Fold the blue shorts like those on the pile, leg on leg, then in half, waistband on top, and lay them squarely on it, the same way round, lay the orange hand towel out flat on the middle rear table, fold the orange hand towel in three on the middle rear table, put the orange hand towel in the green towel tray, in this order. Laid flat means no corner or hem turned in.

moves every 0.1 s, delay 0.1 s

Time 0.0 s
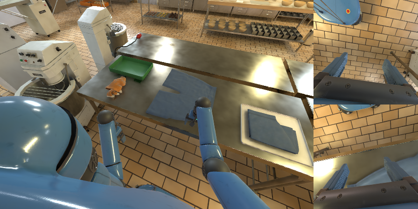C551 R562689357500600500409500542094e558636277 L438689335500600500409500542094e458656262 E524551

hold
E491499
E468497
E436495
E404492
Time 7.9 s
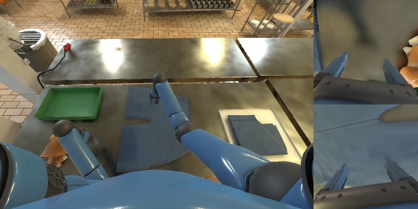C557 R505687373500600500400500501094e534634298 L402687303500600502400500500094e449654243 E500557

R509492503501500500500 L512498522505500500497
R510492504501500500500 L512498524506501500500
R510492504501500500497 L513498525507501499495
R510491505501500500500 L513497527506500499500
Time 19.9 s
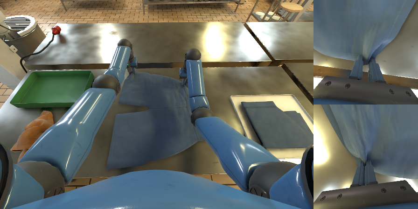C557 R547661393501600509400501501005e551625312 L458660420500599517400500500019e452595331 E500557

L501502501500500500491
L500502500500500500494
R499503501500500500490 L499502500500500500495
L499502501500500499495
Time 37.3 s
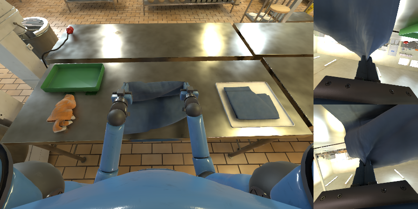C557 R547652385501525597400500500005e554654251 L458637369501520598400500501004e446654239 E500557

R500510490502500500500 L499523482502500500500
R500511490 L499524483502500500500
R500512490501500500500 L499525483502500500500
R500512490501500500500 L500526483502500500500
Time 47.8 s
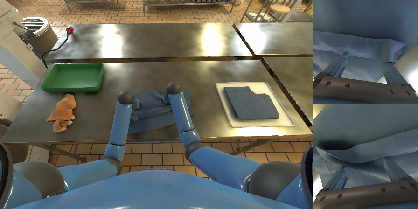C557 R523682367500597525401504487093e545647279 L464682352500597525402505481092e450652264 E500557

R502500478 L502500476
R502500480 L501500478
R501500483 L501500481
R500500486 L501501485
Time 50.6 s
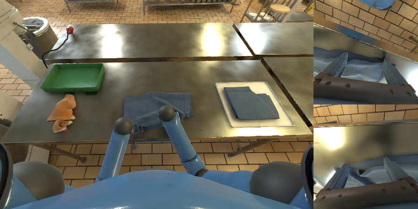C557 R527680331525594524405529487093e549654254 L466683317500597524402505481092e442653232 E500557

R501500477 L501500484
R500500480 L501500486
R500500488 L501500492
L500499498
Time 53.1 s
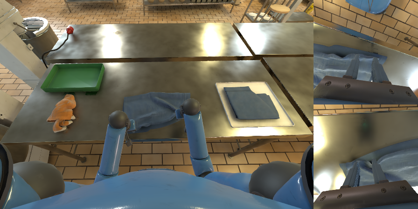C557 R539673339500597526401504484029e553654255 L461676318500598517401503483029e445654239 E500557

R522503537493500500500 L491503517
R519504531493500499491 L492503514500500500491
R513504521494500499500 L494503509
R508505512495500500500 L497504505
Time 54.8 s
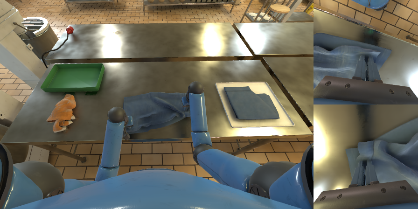C557 R551685359500600507401501483010e553648278 L456685327500599517401503483009e446654242 E500557

L500501500
hold
hold
R503502501 L497501499
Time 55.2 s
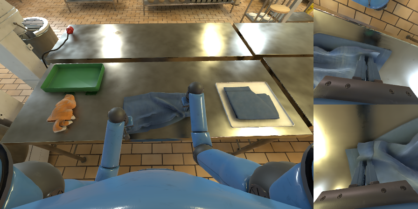C557 R551685359500600507401501483010e553648278 L456685327500599517401503483009e446654242 E500557

R507502502 L495501497
R508502502 L494501496
R508502502 L493501496
R509502503 L493501497
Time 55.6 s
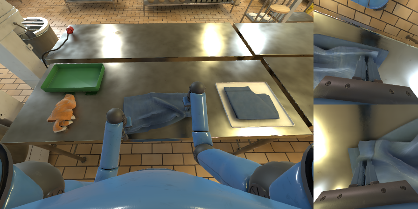C557 R553685359500600507401501483010e554648278 L454685326500598517401503484009e446654241 E500557

R510502503 L493501497
R509502502 L493501496500500501500
R508502502 L494501497
R506502501 L496501498
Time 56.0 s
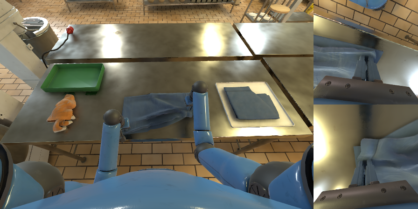C557 R557685360499600507401501483010e555647279 L452685324500598517401503484009e446654239 E500557

hold
hold
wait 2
R501495500501501499509 L500494501502500500510
R500488499503501499523 L501486502504500500523
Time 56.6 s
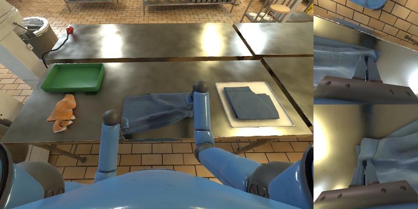C557 R557685361499600507401501483010e556647279 L451685324500598517401503483010e446654239 E500557

R499482499505500499500 L501481503506500500500
R499479498505500500526 L501479502507500500533
R499480498505500500500 L501480502507500500500
R499484499504500500500 L501484502506500500500
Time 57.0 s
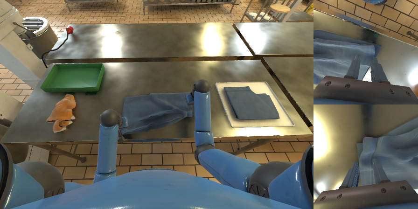C557 R557678360500599513401503484042e555648277 L451678325500597525401504484038e446654237 E500557

R499491500502500500500 L501491501
L501497501
hold
hold
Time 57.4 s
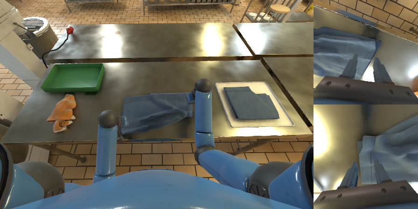C557 R557673360500599517401503484042e555648277 L452673325500595531401505484042e446654237 E500557

B500501499
B500508490
B500520474
B501534456
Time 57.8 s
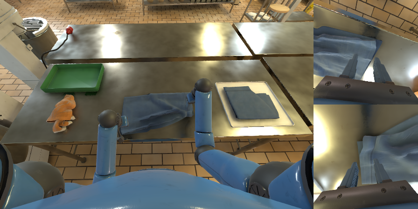C557 R556674360500599517401503484042e554648277 L451673325500595530401505484042e445654237 E500557

B502543445
B502548440
B502545443
B502538451
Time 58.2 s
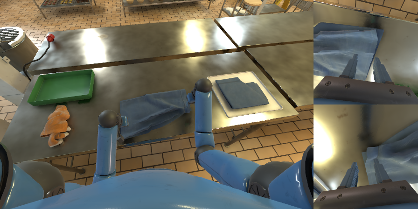C557 R557673360500599517401503484042e555648277 L452673326500595531401505484042e446654237 E500557

B502525465
B501511483
hold
hold
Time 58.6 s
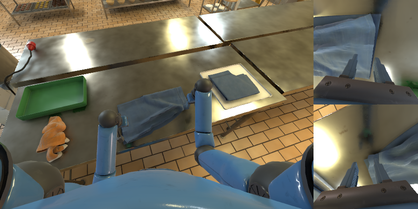C557 R558673360501599517401504484042e557648277 L452673325501595530401506484042e448654237 E500557

hold
hold
hold
hold
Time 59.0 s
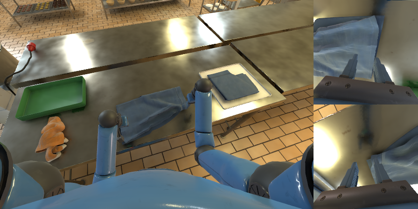C557 R556674360500599517401503484042e554648277 L451673326500595530401505484042e445654237 E500557

hold
hold
hold
R492499495500499500503 L507499509499499500503
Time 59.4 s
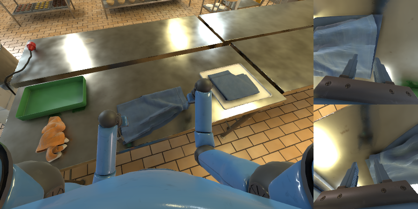C557 R557674360500599517401503484042e555648277 L452673325500595530401505484042e446654237 E500557

R482499490500498500507 L513499520497499500507
R476499488500497500500 L516500526496498500500
R474499488499497501506 L518500529496498500512
R473499486499497501500 L520499531495498500500
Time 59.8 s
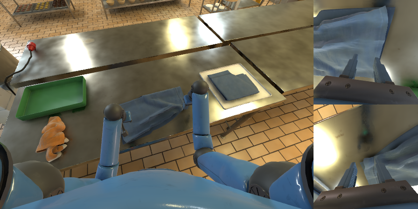C557 R551673356500599517402503481049e553649274 L457673333499596527402505482042e447654247 E500557

R471500484499496501505 L522499533495497500505
R469500484500496501500 L522499535495497501500
R467499484500496501506 L522499536495497501506
R466499485499496501500 L522499537495497500500
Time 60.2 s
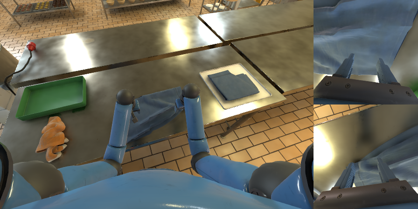C557 R537673350498599516403502476060e550651270 L466673347498598519403502478060e451651266 E500557

R465500486499496501503 L522500538495497500503
R463501485499496501500 L522500540495498499500
R461502484499497500503 L522501542496498499503
R460503485498498500500 L521503542497499499500
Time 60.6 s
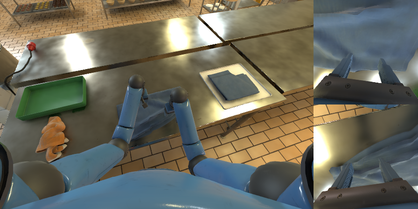C557 R522673343496599515405501470069e547651267 L476673364497599511404500473069e458644286 E500557

R460505486498498500503 L520504541497499498503
R467506488499498500500 L517505534497499498500
R476507492499498500500 L512507525498499499500
R487507496498498500500 L507508514499499499500
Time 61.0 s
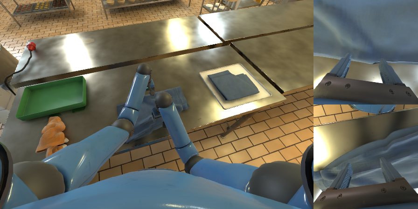C557 R505675337497599513406501467074e543651266 L484675381498600505404499471075e464631303 E500557

R495508498498499500500 L503509505
R499511499498500500500 L500511500
R500513499497500499500 L499512499
R501512500497500499500 L500512500
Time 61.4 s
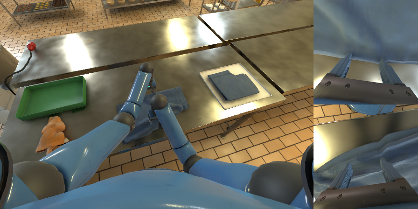C557 R501679336497599510406501466074e541650267 L486679385499600503404500470075e465628307 E500557

R501511500 L500511500
R500507500499500500500 L500507500
hold
hold
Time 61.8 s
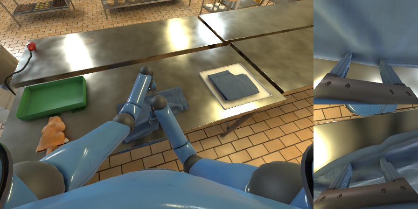C557 R502684336498600507406501466074e542650267 L486684385499600504404500471074e465628306 E500557

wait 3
L499500501
R500500501
hold
hold
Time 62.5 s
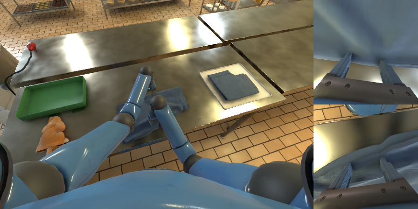C557 R502684336498600507406500466074e541650267 L486684386499600504404500470075e464628307 E500557

hold
R500502500 L500504500
R500505500 L500508500
hold
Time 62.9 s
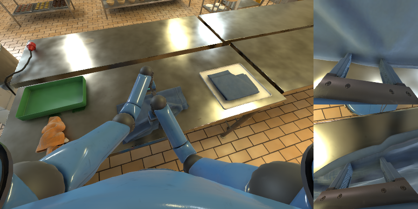C557 R502685336498600507406500466074e541650267 L486685386499600504404500470074e464628307 E500557

hold
R500501500
hold
hold
